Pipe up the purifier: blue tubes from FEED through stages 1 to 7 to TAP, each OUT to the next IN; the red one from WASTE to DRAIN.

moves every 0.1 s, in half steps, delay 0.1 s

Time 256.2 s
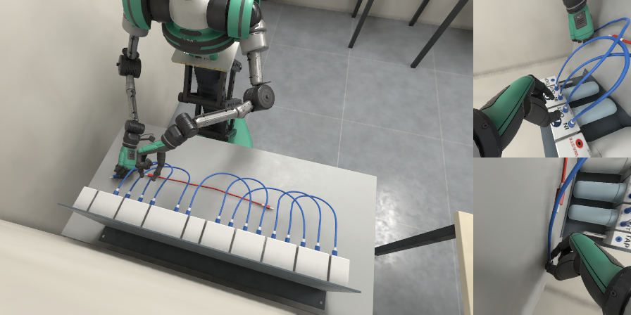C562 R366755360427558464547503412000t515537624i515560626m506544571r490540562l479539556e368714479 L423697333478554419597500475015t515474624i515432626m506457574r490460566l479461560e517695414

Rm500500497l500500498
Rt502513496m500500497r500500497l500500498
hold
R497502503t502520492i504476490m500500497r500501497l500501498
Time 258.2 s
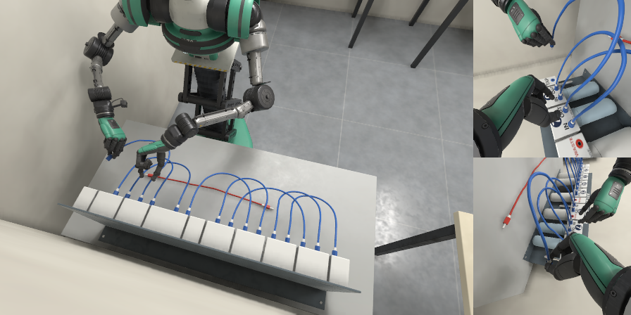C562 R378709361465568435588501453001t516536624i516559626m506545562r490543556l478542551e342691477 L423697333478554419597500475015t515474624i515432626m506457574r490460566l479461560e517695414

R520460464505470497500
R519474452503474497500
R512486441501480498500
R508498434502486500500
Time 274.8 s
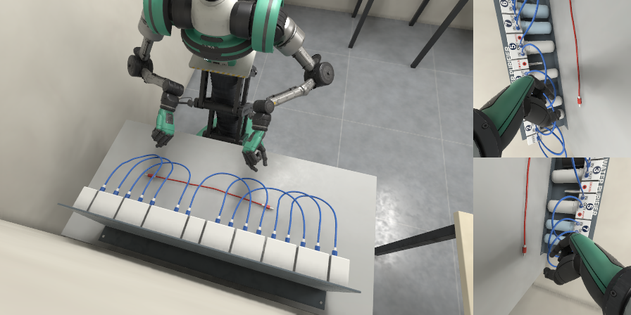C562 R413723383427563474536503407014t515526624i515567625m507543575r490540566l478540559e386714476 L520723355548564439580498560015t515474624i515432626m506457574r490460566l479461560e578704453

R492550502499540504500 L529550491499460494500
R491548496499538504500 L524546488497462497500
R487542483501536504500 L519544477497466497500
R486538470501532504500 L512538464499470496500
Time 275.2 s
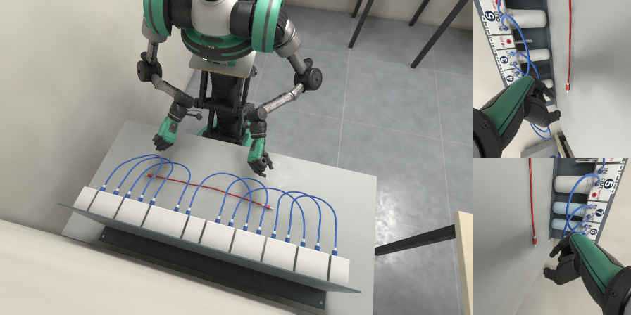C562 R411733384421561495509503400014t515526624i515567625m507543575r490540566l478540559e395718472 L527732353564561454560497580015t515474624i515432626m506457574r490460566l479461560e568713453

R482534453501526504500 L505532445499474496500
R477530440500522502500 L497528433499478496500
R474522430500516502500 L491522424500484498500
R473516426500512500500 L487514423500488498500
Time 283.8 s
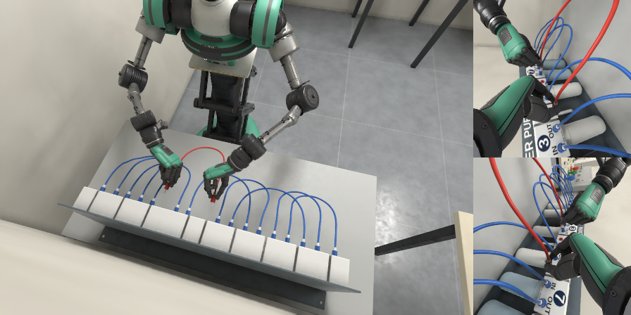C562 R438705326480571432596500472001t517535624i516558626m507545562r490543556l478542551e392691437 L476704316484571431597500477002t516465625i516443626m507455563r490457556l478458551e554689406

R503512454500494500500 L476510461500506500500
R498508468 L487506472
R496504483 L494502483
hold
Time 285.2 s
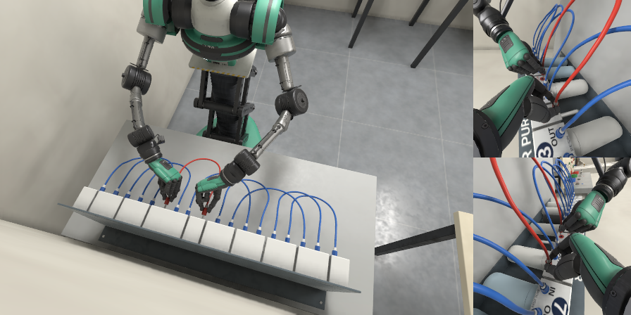C562 R438707317482565426597500477001t517535624i516558626m507545562r490543556l478542551e396689433 L472706308480567428596500473002t516465625i516443626m507455563r490457556l478458551e547688403

R497500488490496502500 L497500488492502502500
R497500488 L497502486496500501500
R497498486 L497498486
R497498488 L497500488
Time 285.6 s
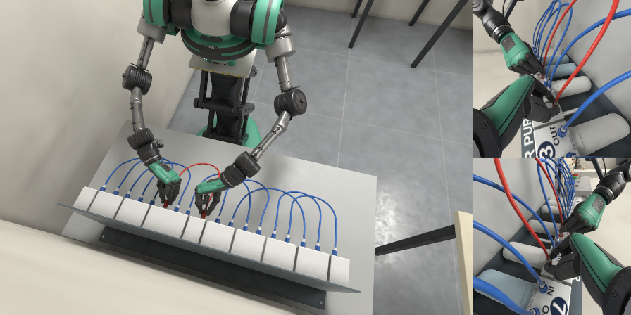C562 R437707315483562423598500479001t517535624i516558626m507545562r490543556l478542551e396689433 L471706306479564426596500472002t516465625i516443626m507455563r490457556l478458551e545688402

R498500490
hold
hold
R497502495
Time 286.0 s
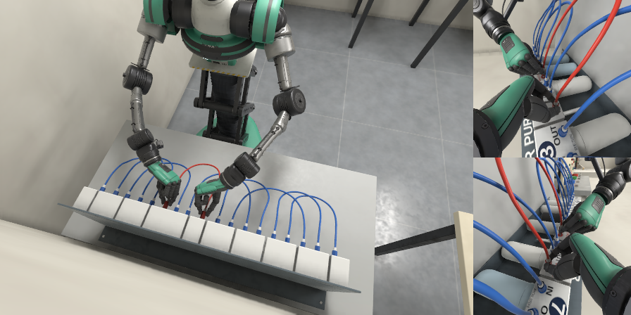C562 R437707314483562423598500479001t518535624i516558626m507545562r490543556l478542551e397688432 L471706305479564426596499472002t517465625i516443626m507455563r490457556l478458551e544688402

hold
hold
hold
R493502489500496500500t500532485i506466482 L501502487500504500500t502466484i507533482
R489504482500492500500i507466481 L499502480500508500500t502465483i507534481
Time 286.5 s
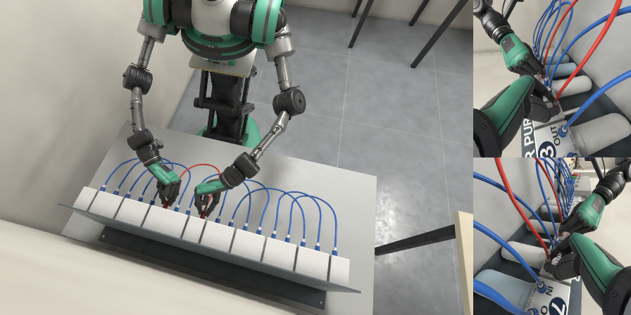C562 R437707314483562423598500479001t518535624i516558626m507545562r490543556l478542551e397688432 L471706305479564426596499472002t517465625i516443626m507455563r490457556l478458551e544688402

R485506475500488502500 L499504471500512500500
R484506471500486502500t500533484i507466481 L500506467500514500500t502465483
R480504468498486500500 L501504465500514500500
R479508464500486500500 L500506459500514500500
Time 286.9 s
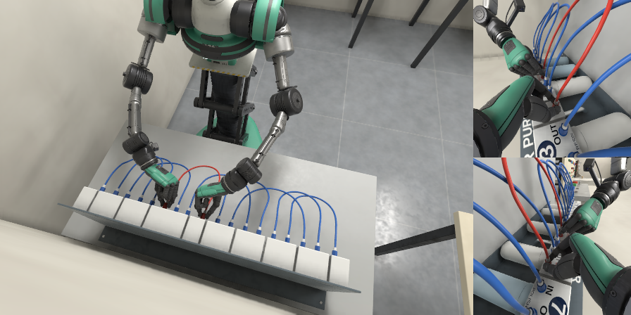C562 R436707312490562422599501488001t521535624i516557625m507545562r490543556l478542551e399684429 L471706303472564429593500463001t519464624i516443626m507455563r490457556l478458551e539684399

R479510464500488500500t498533484i507467482 L500508459500512500500
R482512469500490500500 L501508465500510500500
R483510473498494500500 L501508471498506500500
R483510473500496500500 L500508469498502500500
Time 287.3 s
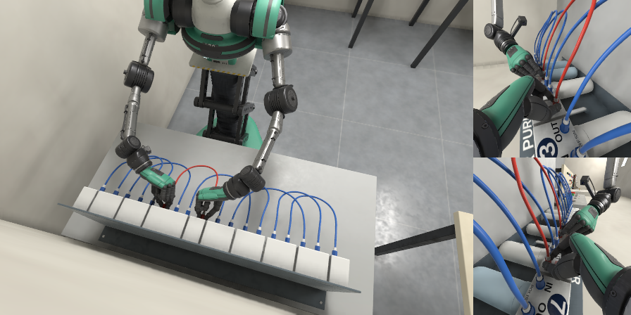C562 R435706311498562421600500498000t523538623i516558626m507545562r490543556l478542551e402681427 L471705301465564432589500454000t523460623i516440627m507455563r490457556l478458551e534680396

hold
L499508471500498500500
hold
hold
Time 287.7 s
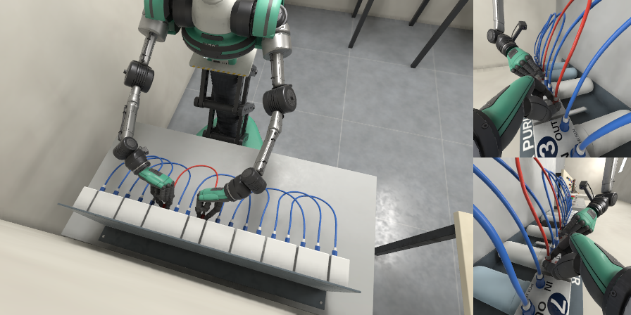C562 R435706311500562421600500500000t524539623i516559626m507545562r490543556l478542551e402680426 L471705301464564432588500453000t523459623i516438627m507455563r490457556l478458551e533679396

R490510478t496523490i505472488 L497506478t497478490i505531487
R494510483t499508497i502490497 L496506484t499492497i502511497
R497508488t500499500i500501500 L495506489t500501500i500499500
R500508494t499499500 L495506495t499501500i499499500
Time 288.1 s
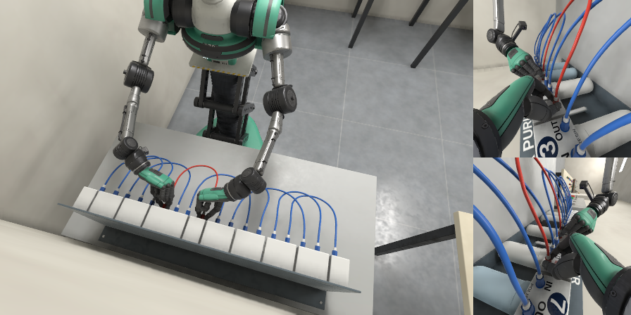C562 R435706310499562421600500499000t525539623i516560626m507545562r490543556l478542551e401681427 L471705301464564432588499453000t524460623i516438627m507455563r490457556l478458551e535680396

R504508499t499498500i500501499 L494504501t498502500i499499500
R505504505t499498500i499501499 L496500507500500500500t499501500i500498500
R504496507t498495500i499505499m500500502r500499501l500499501 Lt498505500i500495499m500500502r500501501l500501501
Rt494487501i499509500m500497504r500499502 Lt495513501i500492499m500499504r500501502
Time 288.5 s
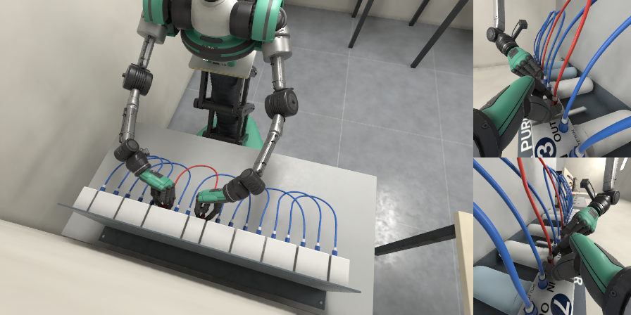C562 R436708310499562421600500498004t524535623i515562626m507545562r490543556l478542551e400683428 L470706300465564432589500454004t523464624i516436627m507455563r490457556l478458551e536682397

Rt491486501m500499505r500498506l501498505 Lt492515500i499494499m499501505r500502506l501502505
R500498500t493495501i500501500m500499508r500499504l501499503 L500496502t494505500i500502499m499502508r500501504l501501503
R500490502i500499500l501499506 L503488503t496501500i500502499m500502507r500501507l501501506
R502478510t499503500i500498500m500500505r500500502 L506478509t497499501m500501504r500501505
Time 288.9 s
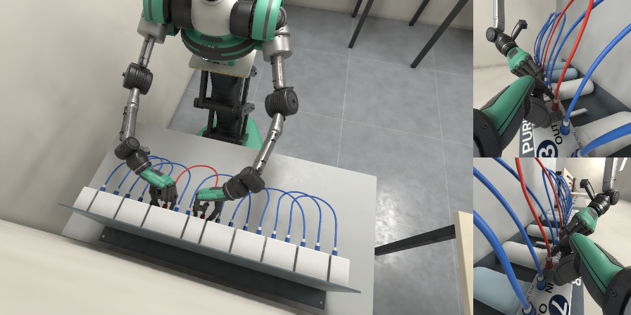C562 R436707311499562421600500498018t516523625i515569626m507543570r490541561l478540555e400683428 L470705301465564432589499454016t517475624i515431626m506456570r490459561l478460555e537682397

R504466526496506501500l500499504 L510468524496494501500t497500501m500500502l500501504
R509464545494514501500m500500502r500500502 L515466542494486501500t499500500
R513470567492524502500r500500502 L520472563491478504500m500500501r500500501
R518478578490530501500r500500502 L525480574487472507500
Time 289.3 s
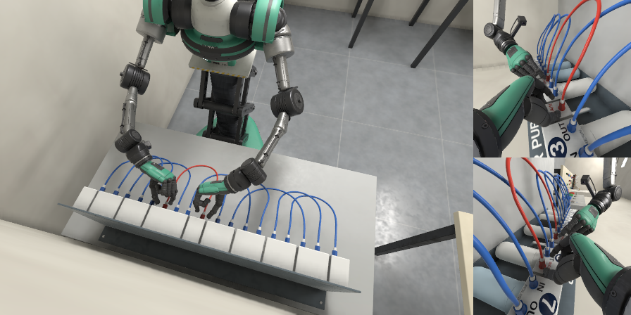C562 R437700319491559420599501489015t515526624i515568626m507543574r490540563l478539559e392688434 L473699309470561426592499462015t514474624i515432625m506457573r490460566l478461560e548688403

R515486568489526499500r500500502 L521490569487476507500
R512490548491520498500r500500502l501500500 L512492548491482504500
R505496521 L506496523
R501500506500504500500
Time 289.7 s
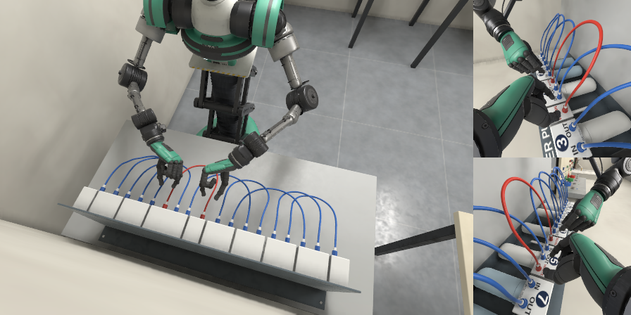C562 R439698329479554419597500475015t515526624i515568626m507543574r490540566l479539559e388695442 L477697319479555419597500474015t514475624i515431625m506457574r490460566l478461560e559693411

L500500500500500500500
Li500501500
hold
L500500500
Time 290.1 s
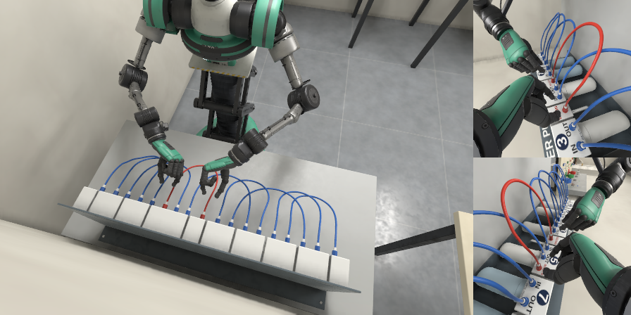C562 R439698329479555419597500475015t515526624i515568626m507543574r490540566l479539559e388695442 L477697319479555419597500475015t514475624i515432625m506457574r490460566l478461560e559693412

hold
hold
R499498511t500498500i500502500 L506498509t501504500i500496500
R496494524t500492500i500508500 L515494519t501509500i500491500
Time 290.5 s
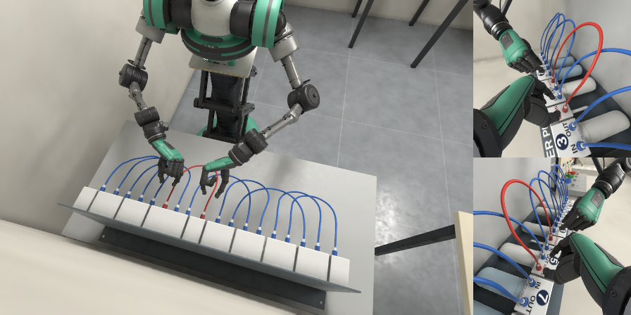C562 R439698329479555419597500475015t515526624i515568626m507543574r490540566l479539559e388695442 L477697319479555419597500475015t514475624i515432625m506457574r490460566l478461560e560693412

R490490544502500500500t500487500i500513500 L529490534502500500500t500514500i499486500
R488488559t500483500i500516500 L538486546t500517500i500483500
R484484576504500499500t500482500i500517500 L552484557502500500500t500518500i500482500
R482482585t500482500i500517500 L556482566504500499500t500518500i500483500
